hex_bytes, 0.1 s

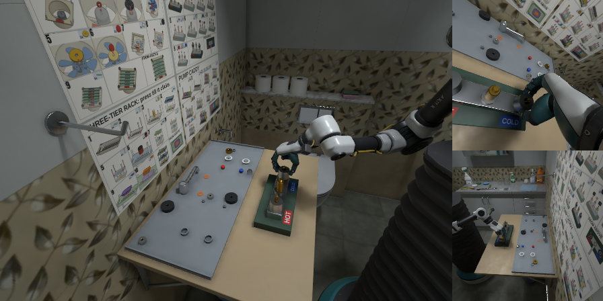R 198 536 673, 0 100 0, -82 0 57, 33, tips 15 22 124, 24 70 125, 6 70 125, -10 43 56, -22 41 51. Base. Camera 638, -2 55 84, 100 3 0

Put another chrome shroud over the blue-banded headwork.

800800800800800800CE58008008008008008008008008008008008007FC80D800800800800
